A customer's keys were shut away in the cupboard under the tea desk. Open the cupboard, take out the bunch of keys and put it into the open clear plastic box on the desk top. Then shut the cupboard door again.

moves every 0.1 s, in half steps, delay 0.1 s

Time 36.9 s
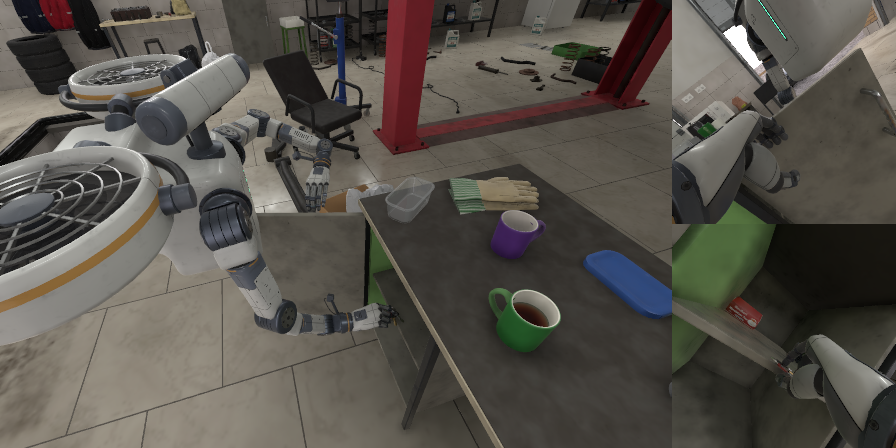C542 R534733385574566511566425509000t516547622i515579625m506544570r490541562l478540556e455665351 L473664456493587451513550586050t515486624i521421625m504421625r488420622l473418609e424612514

hold
hold
hold
hold
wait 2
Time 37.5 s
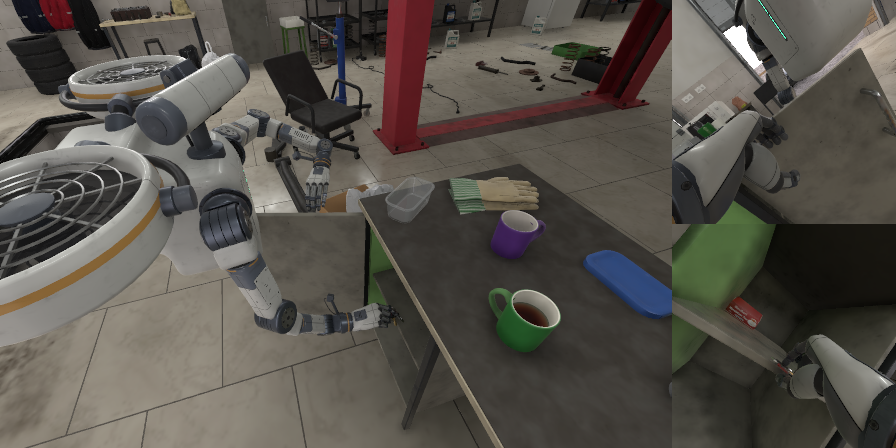C542 R534733385574566511566425509000t516547622i515579625m506544570r490541562l478540556e455665351 L473664456493587451513550586050t515486624i521421625m504421625r488420622l473418609e424612514

hold
hold
hold
hold
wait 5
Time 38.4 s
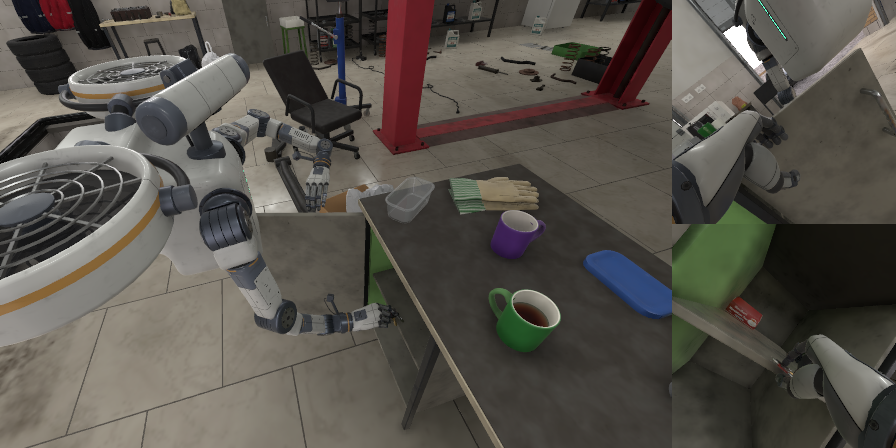C542 R534733385574566511566425509000t516547622i515578625m506544570r490541562l478540556e455665351 L473664456493587451513550586050t515486624i521421625m504421625r488420622l473418609e424612514

hold
hold
hold
hold
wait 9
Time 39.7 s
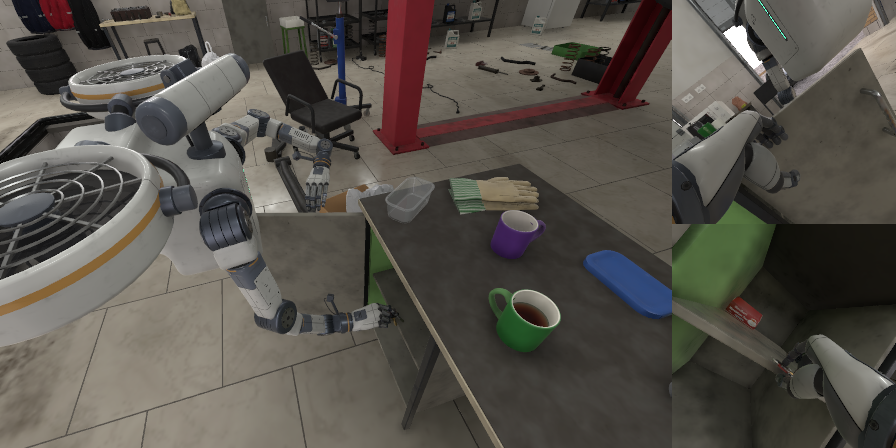C542 R534733385574566511566425509000t516547622i515578625m506544570r490541562l478540556e455665351 L473664456493587451513550586050t515486624i521421625m504421625r488420622l473418609e424612514

hold
hold
hold
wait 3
R500502500
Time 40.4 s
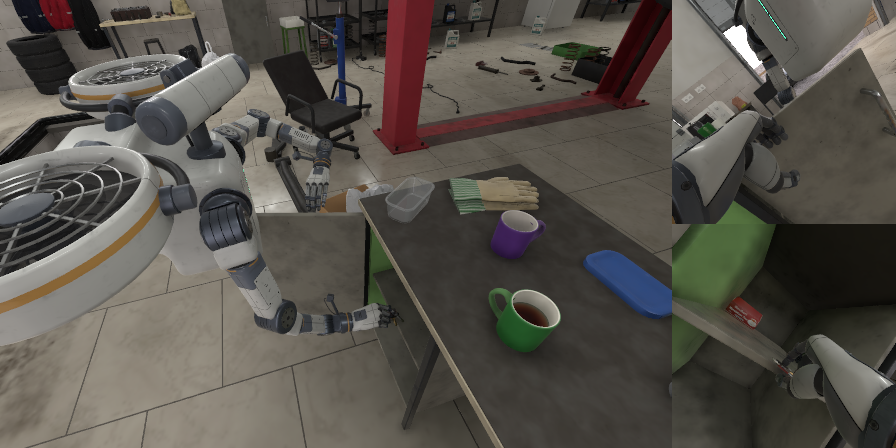C542 R534733385574566511566425509000t516547622i515578625m506544570r490541562l478540556e455665351 L473664456493587451513550586050t515486624i521421625m504421625r488420622l473418609e424612514

hold
R502502500
R502500500
hold
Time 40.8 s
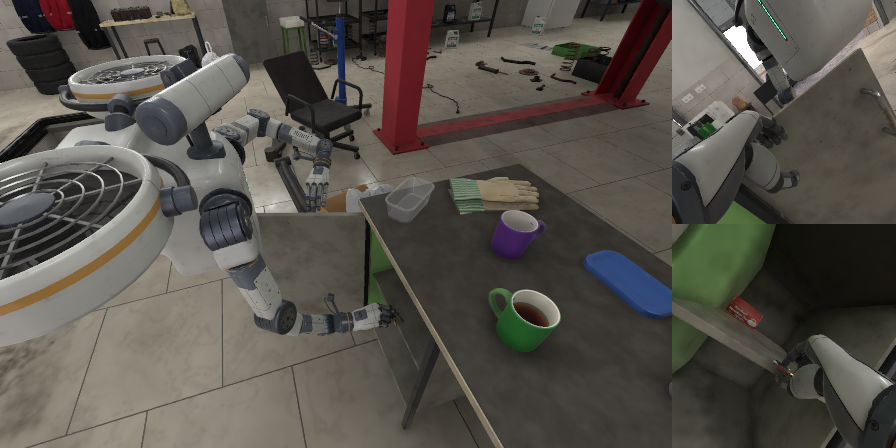C542 R535733385574566511566425509000t516547622i515577625m506544570r490541562l478540556e455665350 L473664456493587451513550586050t515486624i521421625m504421625r488420622l473418609e424612514

R500500500t500502500i501495500
R500500502
R502500502i500495500
R502500502t500502499
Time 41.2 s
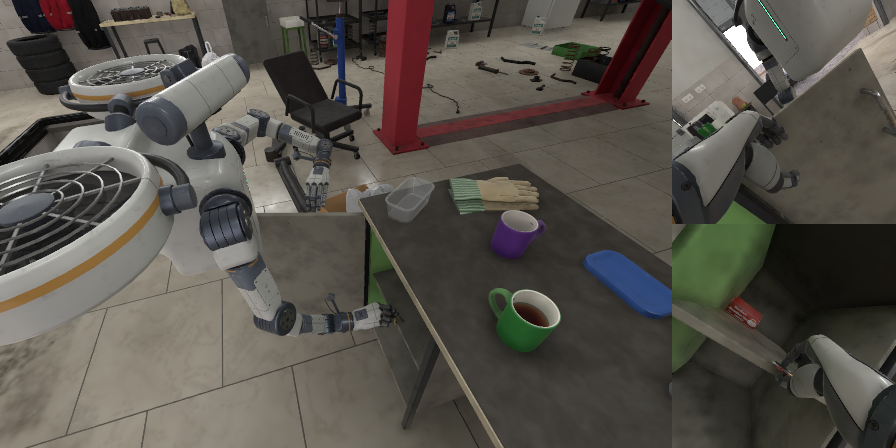C542 R535732385574567511566425509000t516548623i516575625m506544570r490541562l478540556e455665349 L473664456493587451513550586050t515486624i521421625m504421625r488420622l473418609e424612514

R502498502
Rt500502499i501495499
Rt500504499i501494499m500500499l501500499
Rt500505499i501494499r500500499
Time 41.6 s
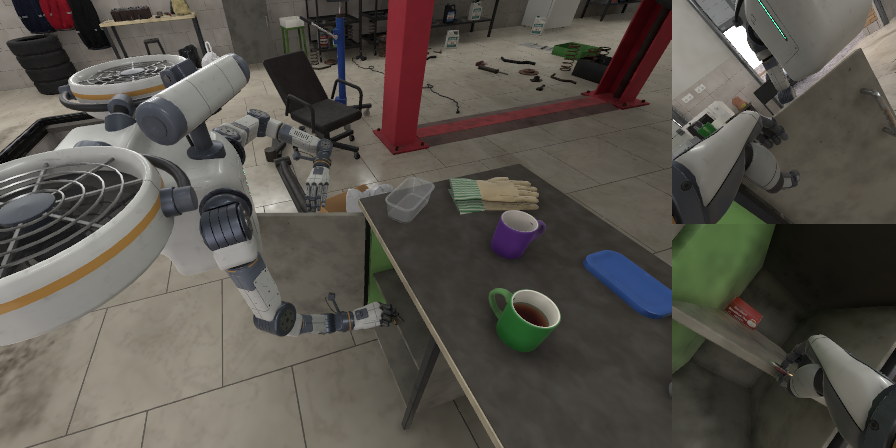C542 R535732385574567511566426509000t516549622i515573625m506544570r490541562l478540556e455665349 L473664456493587451513550586050t515486624i521421625m504421625r488420622l473418609e424612514

Rt500506499i501493499m500500498r500501498l500500499
Rt500506498i501491499l500500499
Rt500506497i501490498m500500498r500501498l500500498
R502500500t501507497i501488498
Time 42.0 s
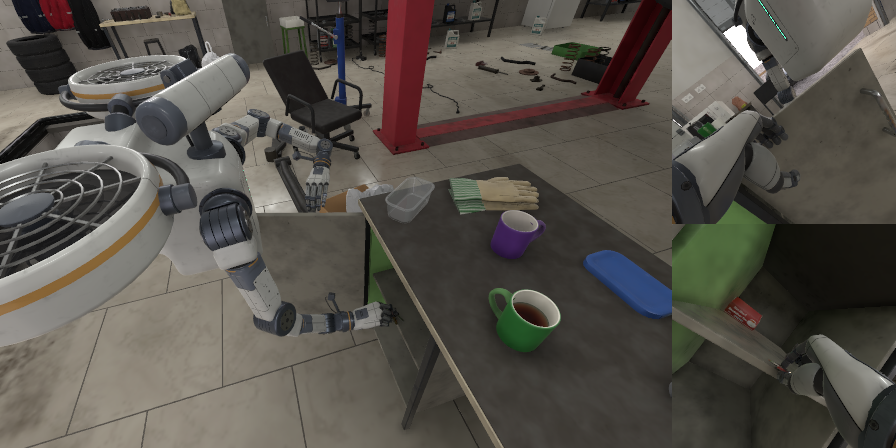C542 R535732385574567511566425509000t516552622i516573625m506544568r490542560l479540555e455665349 L473664456493587451513550586050t515486624i521421625m504421625r488420622l473418609e424612514

Ri501487497m500501498r500500498
R500500500t501508497i501486497l500501499
R500500500t501509496i502485497m500501498r499501498l500501499
R502500498t501511496i502485497l500501499
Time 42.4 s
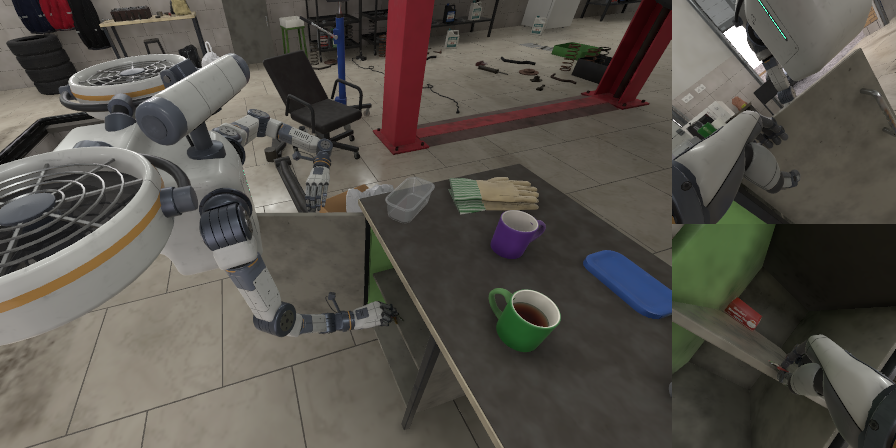C542 R536731385574567511566425509000t516552622i516572625m506545566r490542558l478541553e455665349 L473664456493587451513550586050t515486624i521421625m504421625r488420622l473418609e424612514

R502498498t501512495i502484496m500500498
Ri501484496r500500499l500500499
R502500500t501513494i501484496m500500498
hold
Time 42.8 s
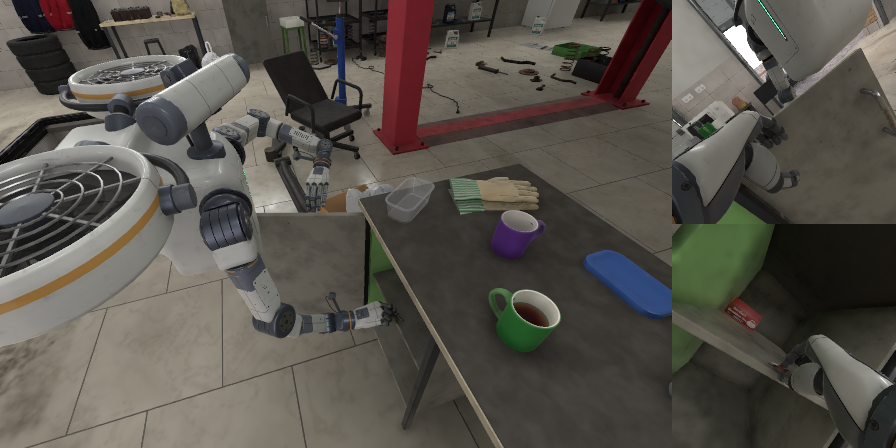C542 R536731385574567511566426509000t516553622i516571625m506545564r490543557l478541552e455665348 L473664456493587451513550586050t515486624i521421625m504421625r488420622l473418609e424612514

Ri502484496r500501499
hold
hold
R502498500
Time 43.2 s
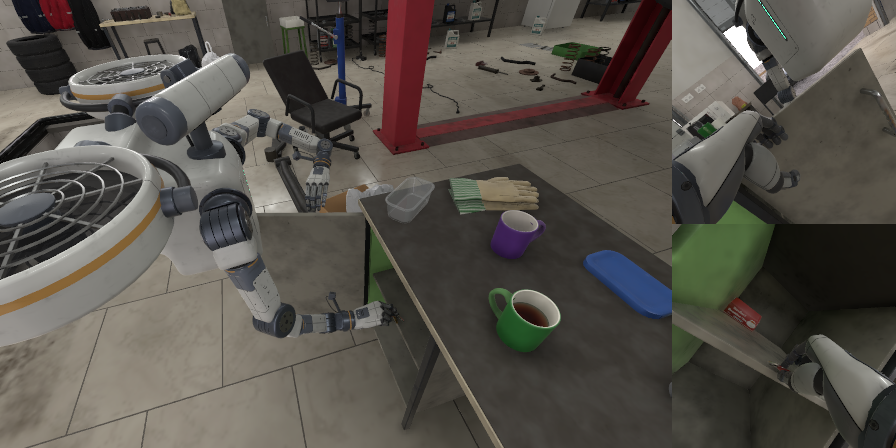C542 R536731385574567511566426509000t515553622i516571625m506545563r490543556l478541551e455665348 L473664456493587451513550586050t515486624i521421625m504421625r488420622l473418609e424612514

R502496500
R502494502
R502494502
R502492502
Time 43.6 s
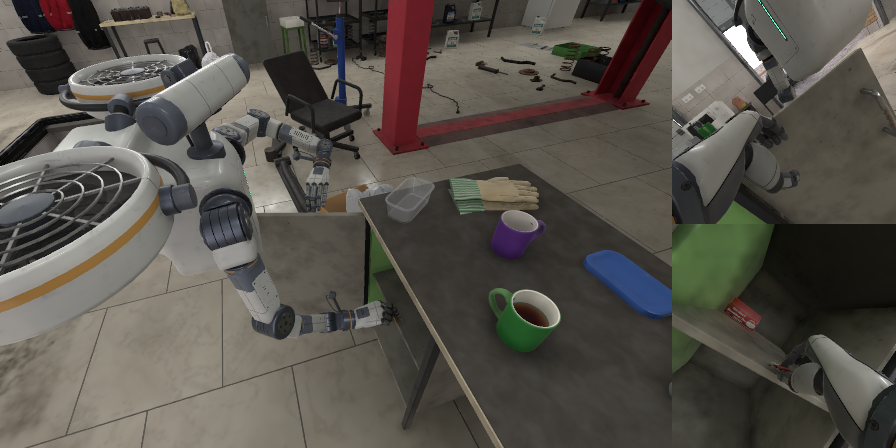C542 R536730385573567511566426509000t515552622i516570625m506545563r490543556l478541551e454665347 L473664456493587451513550586050t515486624i521421625m504421625r488420622l473418609e424612514

R504488501
R504482501t502514494
R502478500
R500476500
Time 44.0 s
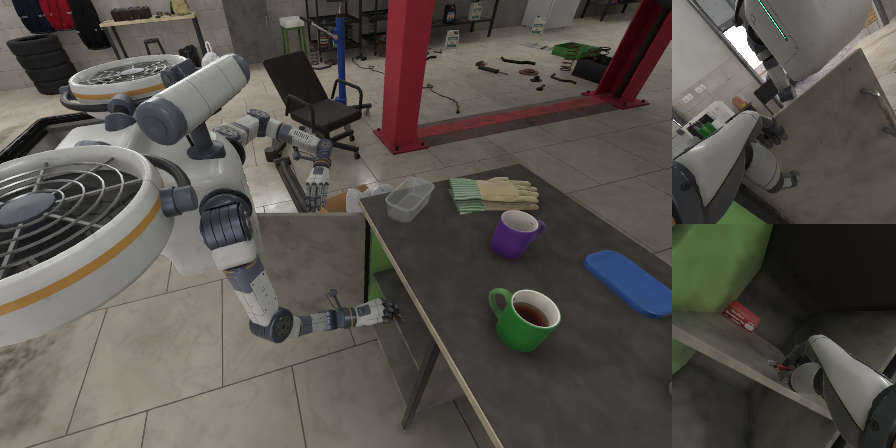C542 R537727385573567511566426509000t516553622i516569625m506545563r490543556l478541551e454665345 L473664456493587451513550586050t515486624i521421625m504421625r488420622l473418609e424612514

R500474502t502515494i501483496
R500476500
R500480500
R500490500t502516492i503483495
